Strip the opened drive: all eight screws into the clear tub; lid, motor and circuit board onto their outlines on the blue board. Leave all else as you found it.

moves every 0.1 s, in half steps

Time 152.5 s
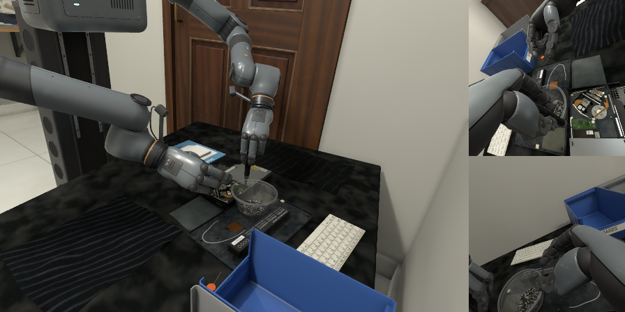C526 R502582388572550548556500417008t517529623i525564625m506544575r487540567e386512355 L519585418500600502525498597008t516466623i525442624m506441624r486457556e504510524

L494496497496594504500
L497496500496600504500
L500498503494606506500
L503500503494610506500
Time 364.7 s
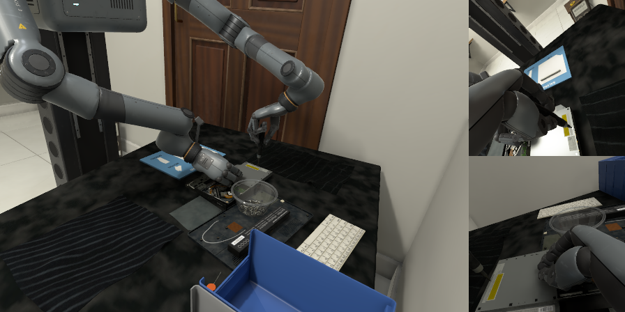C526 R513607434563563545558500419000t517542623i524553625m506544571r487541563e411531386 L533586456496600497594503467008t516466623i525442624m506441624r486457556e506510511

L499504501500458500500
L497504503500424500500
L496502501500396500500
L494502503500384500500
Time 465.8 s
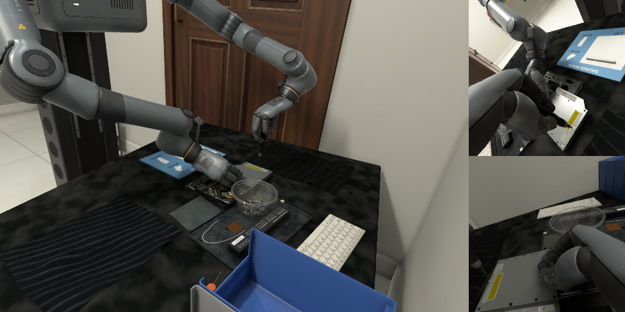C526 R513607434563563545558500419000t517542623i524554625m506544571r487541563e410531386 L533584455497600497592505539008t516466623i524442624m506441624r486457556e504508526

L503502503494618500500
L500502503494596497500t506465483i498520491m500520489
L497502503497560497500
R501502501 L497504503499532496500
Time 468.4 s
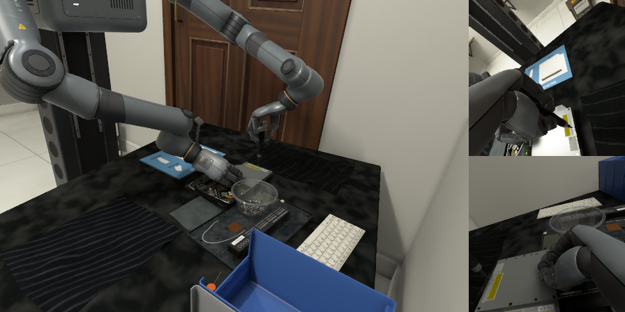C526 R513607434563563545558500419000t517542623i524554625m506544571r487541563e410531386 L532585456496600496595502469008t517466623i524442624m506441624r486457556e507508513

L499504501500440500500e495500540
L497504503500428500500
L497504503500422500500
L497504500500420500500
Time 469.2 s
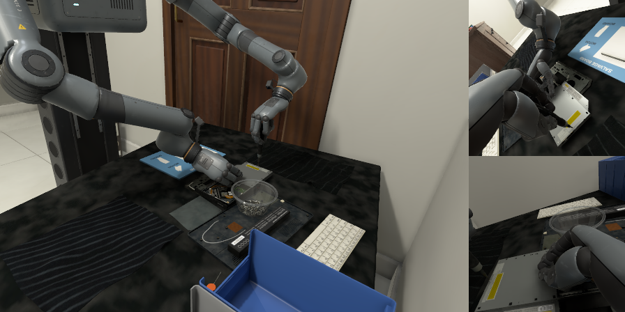C526 R513607434563563545558500419000t517542623i524554625m506544571r487541563e410531386 L531585456502600495568502573008t517466623i524442624m506441624r486457556e498508538

L496504499499420499500
L497504497499422499500
L497504497500428500500
L499504499500432500500
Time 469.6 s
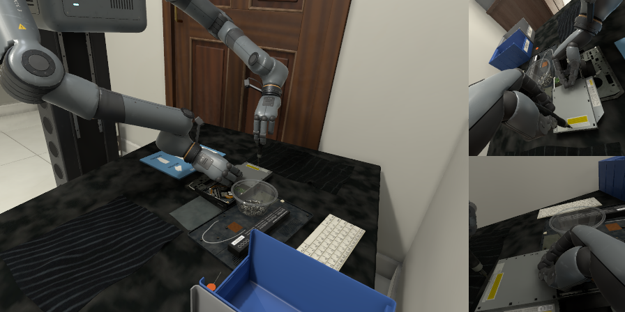C526 R513607434563563545558500419000t517542623i524554625m506544571r487541563e410531386 L531585455504600497517502599008t517466623i524442624m506441624r486457556e491506550

L500504500499436499500
Rt499500499 L500504500499436499500
L501504499501432499500e425572502
Rt499500500 L501504499501426499500
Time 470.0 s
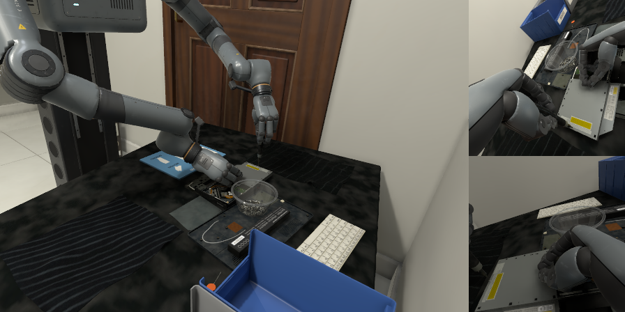C526 R513607434563563545558500419000t517542622i524553625m506544571r487541563e410531386 L531585454505600499469503595008t517466623i524442624m506441624r486457556e479515553

L500504500501422499500
L500504500501420499500
L501504499501420499500
L501504499501420499500
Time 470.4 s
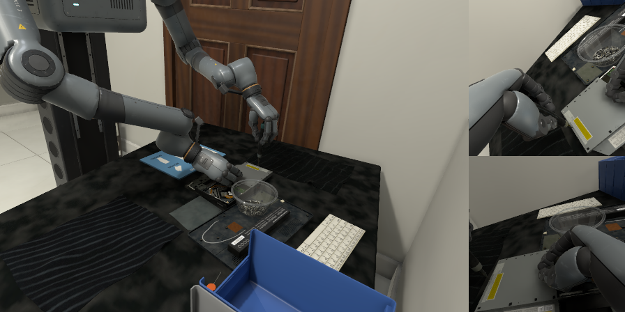C526 R513607434563563545558500419000t517542622i524553625m506544571r487541563e410531386 L532584454505600501421503562008t517466623i524442624m506441624r486457556e461533543

L500504497503418497500
L500504497503418497500
L501504499503420500500
L501504499503420500500e488522412
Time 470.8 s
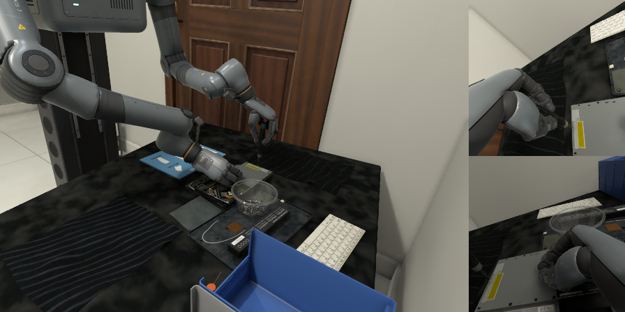C526 R513607434563563545558500419000t517542623i524553625m506544571r487541563e410531386 L532584454503600504400503506008t517466623i524442624m506441624r486457556e451543525

L501506499503420500500e516512426
L503504500503424500500e541502444
Rt499501500 L504498501501434499500e549496459
L503492500501448499500e536496466
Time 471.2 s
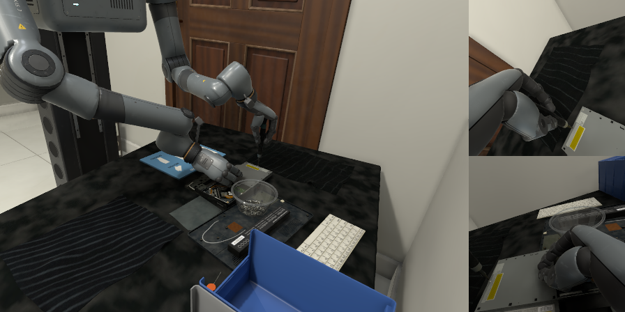C526 R513607434563563545558500419000t517542623i524553625m506544571r487541563e410531386 L533584454501600505412503453008t517466623i524442624m506441624r486457556e457544512

L503484503501470501500
L501482501501490501500
L501488501
hold
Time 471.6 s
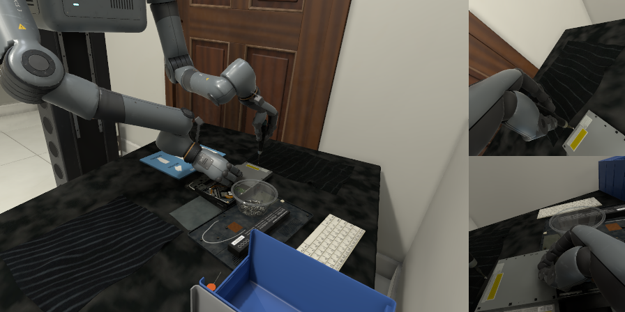C526 R513607434563563545558500419000t517542623i524554625m506544571r487541563e410531386 L533581454500600506419503442008t517466623i524442624m506441624r486457556e459544509

hold
hold
R500494500 L500494500
R500488500 L500490500
L500492497
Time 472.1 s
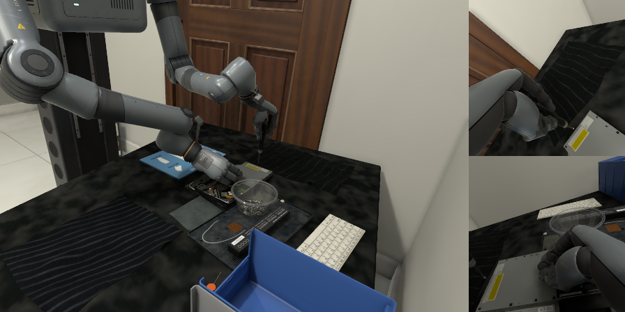C526 R513606434563563545558500419000t516542623i524553625m506544571r487541563e410531385 L533580454499600506419503442008t517466623i524442624m506441624r486457556e459544509

L500496497
R500498500
hold
R500498500 L500498500501502499500
R500488500503500497500t500498500i500501500m500500501r500500501 L499492493501510499500
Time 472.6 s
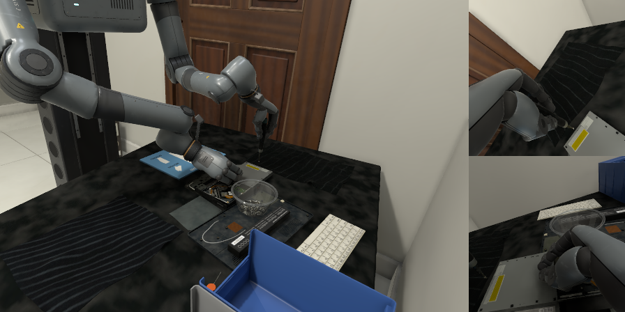C526 R513606434563563545558500419000t516542623i524553625m506544571r487541563e410531384 L533580454500600506419504442008t517466623i524442624m506441624r486457556e459544509

R500476500504500493500t500491500i500507500m500500502r500499502 L496486487500516500500
R499458499510500487500t500487500i501511500m500500503r500499503 L496488490
R500444492511500483500i501510500m500500503 L497492492500510500500
R503448477511500486500r500500502 L493482470500536500500
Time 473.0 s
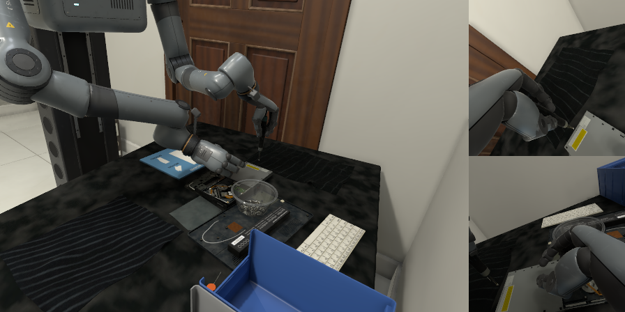C526 R514597434568555549558500419006t516531623i525563625m506544574r487540566e406530381 L532577452501600506414504450008t517466623i524442624m506441624r486457556e460544510

R507460459508500489500i500502500e486486466 L488470446499566501500e519492535
R514476440504502493500t501499501e493480465 L484462431499586501500e530488544
R518490428t501500501i500499500 L481460425500594500500e536484541
R518496419500502500500 L481460422499598501500e543478536
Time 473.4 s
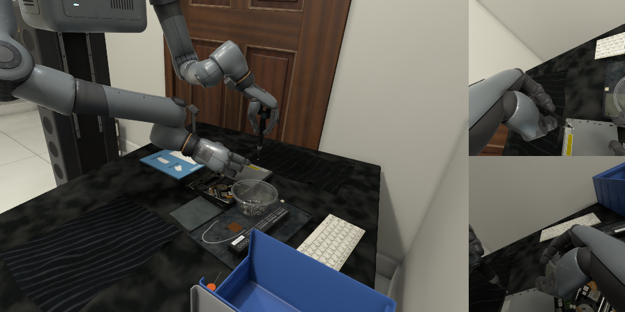C526 R516591422571549550557500418010t516528624i525565625m506544575r487540567e404526373 L529570438504600506400504507008t517466623i524442624m506441624r486457556e465541518

R518496419 L482462424499598501500e553474529
R518496422500502500500 L482464421499598501500e560470519
R516498429499502501500 L482470421499598501500e565464508
R511498446499502501500 L482476418497598503500e572458495
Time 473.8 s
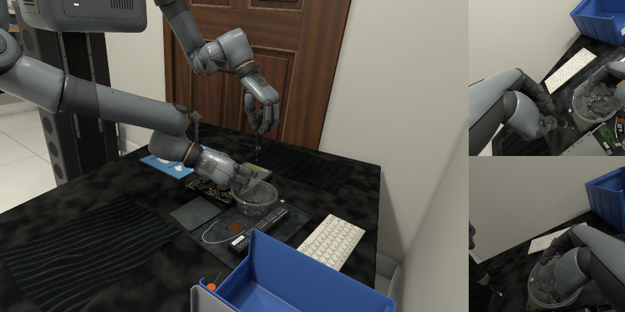C526 R520590405572550549556500417009t517529624i525564625m506544575r487540567e404522368 L525563421507600502431503572008t517466623i524442624m506441624r486457556e478535522

R507498467 L482482418497596503500
R503500486 L485486424497590503500
L488490432497578503500
L492502451497556500500
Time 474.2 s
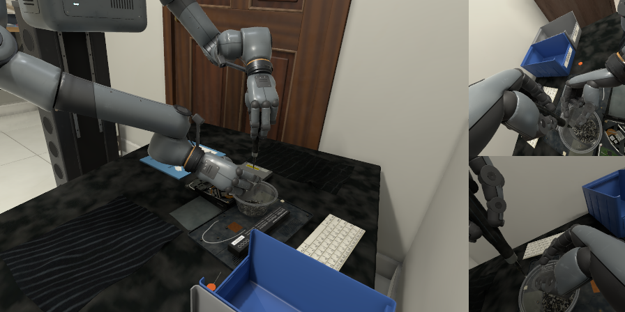C526 R521590400572550548556500417009t517529624i525564625m506544575r487540567e404520367 L521560404506600498490502599008t517466623i524442624m506441624r486457556e493525515

R500498500 L497514472497532500500
L498522490499514501500
R501500501 L501524499
L500520500
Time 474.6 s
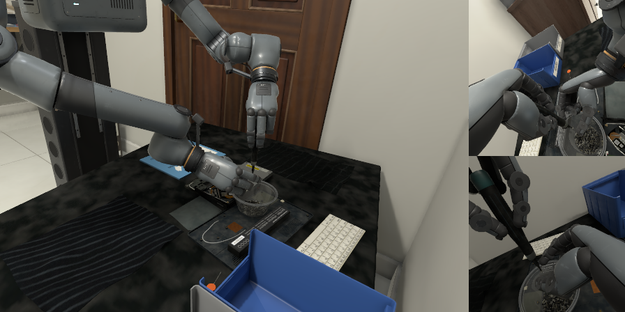C526 R521590400572550548556500417009t517529624i525564625m506544575r487540567e405520367 L520565401506600496506503600008t517466623i524442624m506441624r486457556e496524512

R499500499 L499514499
hold
hold
hold
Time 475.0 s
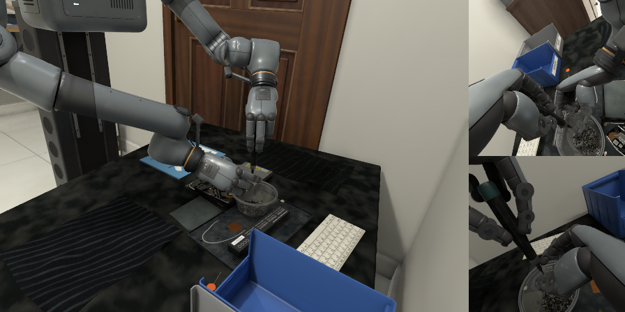C526 R521590400572550548556500417009t517529624i525564625m506544575r487540567e405520367 L520567401505600496505503600008t517466623i524442624m506441624r486457556e495524512

Rt500505500i499495500
hold
Rt500505500i499494500
Rt500505500i499494500
